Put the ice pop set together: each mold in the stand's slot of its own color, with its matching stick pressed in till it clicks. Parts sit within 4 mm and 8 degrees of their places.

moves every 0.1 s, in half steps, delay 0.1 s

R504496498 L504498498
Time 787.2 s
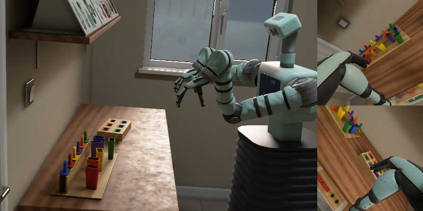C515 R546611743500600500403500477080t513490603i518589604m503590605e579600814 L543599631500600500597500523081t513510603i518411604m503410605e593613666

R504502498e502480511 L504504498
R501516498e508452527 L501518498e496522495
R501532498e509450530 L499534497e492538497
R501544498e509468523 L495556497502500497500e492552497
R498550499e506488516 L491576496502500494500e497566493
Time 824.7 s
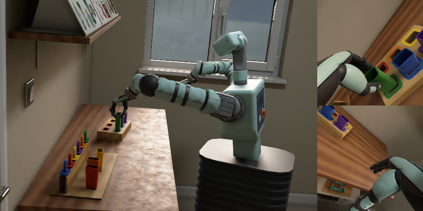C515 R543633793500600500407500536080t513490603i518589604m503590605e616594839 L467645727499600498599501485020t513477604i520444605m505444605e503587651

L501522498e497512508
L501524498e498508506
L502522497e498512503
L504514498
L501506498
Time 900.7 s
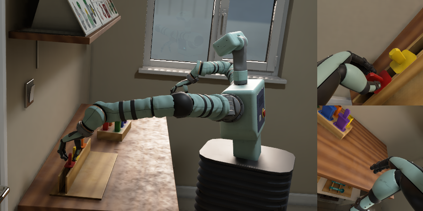C515 R543633793500600500407500536080t513490603i518589604m503590605e616594839 L436650597500600500600500497014t513474604i520446605m506447605e531592597

hold
Lt500496500i500505500m500505500
Lt500501500i500505500m500501500
Lt500497499i500501499m500502499
Lt501491497i499503499m499504498
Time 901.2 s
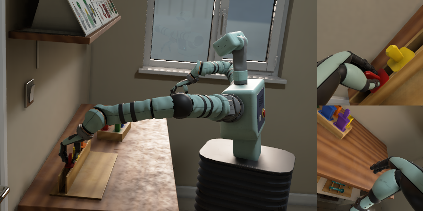C515 R543633793500600500407500536080t513490603i518589604m503590605e616594839 L436652598500600500600500497008t513471605i520451606m506451606e531592597

L503494499t501485495i499505498m499507497
L503482499t502484494i499506497
L503464502t501486495i499507497m500508496e501488503
L503440502e502480504
L503420502
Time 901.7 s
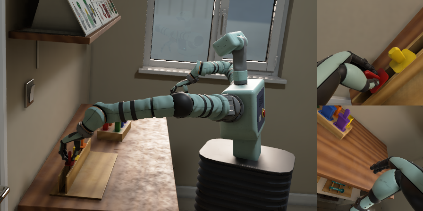C515 R543633793500600500407500536080t513490603i518589604m503590605e616594839 L436648598500600500600500497005t513469604i520451605m505451605e531590597

L503404502
L505398511
L510420546
L514448582
L515470599500502500500
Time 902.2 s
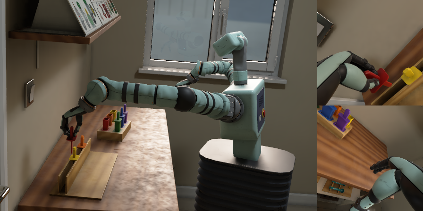C515 R543633793500600500407500536080t513490603i518589604m503590605e616595839 L437624605500600500600500497005t513469604i520452605m506452605e533584597

L516486605
L519494607
L519498607503502499500
L516500608e476490525
L517500606500502500500
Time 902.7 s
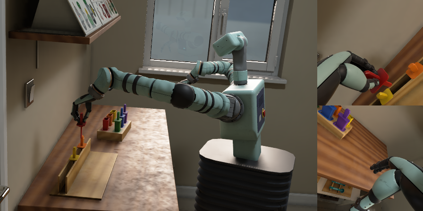C515 R543633793500600500407500536080t513490603i518589604m503590605e616595839 L440622631500600500600500496005t513469604i520452605m506452605e531583599

L519498607500504500500
L519500607
L517500606
L516498605503502499500
L517498606503504499500
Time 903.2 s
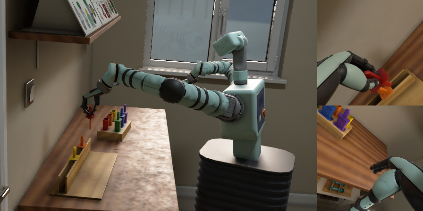C515 R543633793500600500407500536080t513490603i518589604m503590605e616594839 L444623661500600500600500494005t513469604i520452605m506452605e522581609

L517500606e463492562
L517500606502502501500e466486568
L518500604500502500500
L518498604500502500500
L518500604502502501500
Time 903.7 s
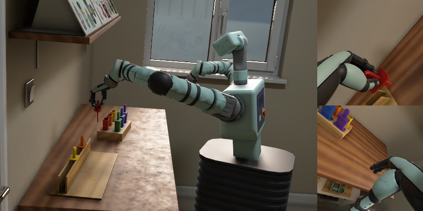C515 R543633793500600500407500536080t513490603i518589604m503590605e616594839 L447624691501600501600500492005t513469604i520452605m506452605e512578626

L516502605502502501500
L515502602
L516506593
L516510579
L512512554502502501500
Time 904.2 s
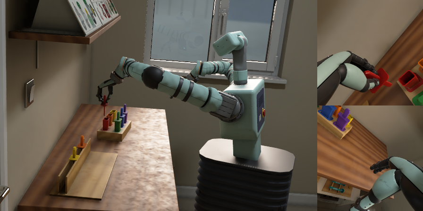C515 R543633793500600500407500536080t513490603i518589604m503590605e616594839 L451626722501600501600499491005t513469604i520452605m506452605e506579653

L506512531
L502508511
hold
hold
hold
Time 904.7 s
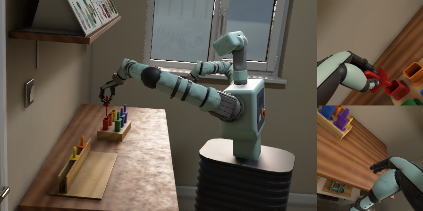C515 R543633793500600500407500536080t513490603i518589604m503590605e616594839 L452628729500600501599500490005t513469604i520452605m506452605e505580656

hold
hold
L502498494
hold
Lt502486495
L502496497
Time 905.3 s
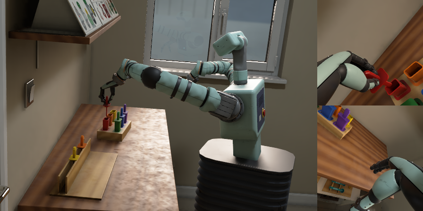C515 R543633793500600500407500536080t513490603i518589604m503590605e616594839 L452628728500600502599500490005t513469604i520452605m506452605e505580656

hold
hold
L502506497499502502500
L502514497496504502500
L501524498496506502500
